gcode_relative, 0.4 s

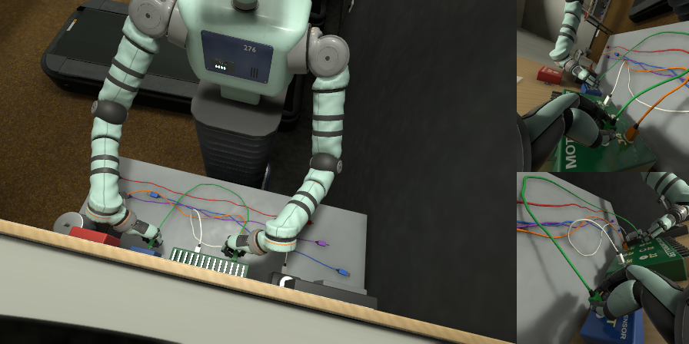R 545 -151 86, 33 1 -94, -2 100 0, 10, tips 14 29 105, 20 51 106, 5 51 105. L 529 118 163, 33 0 -94, 1 100 0, 10, tips 13 -28 104, 20 -51 106, 4 -51 105. Base. Camera 625 134 960, -42 -1 -91, -21 97 9

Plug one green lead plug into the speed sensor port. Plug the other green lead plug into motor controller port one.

T1 G91 G1 X13.0 Y-2.5 Z0.3 A0.0 B-0.1 C0.0 S0.0
T2 G91 G1 X13.7 Y3.1 Z-1.1 A0.0 B-0.1 C0.0 S0.0
T2 M100 (middle) 0.6 1.0 0.1
M100 (base) -0.5 0.0 0.0
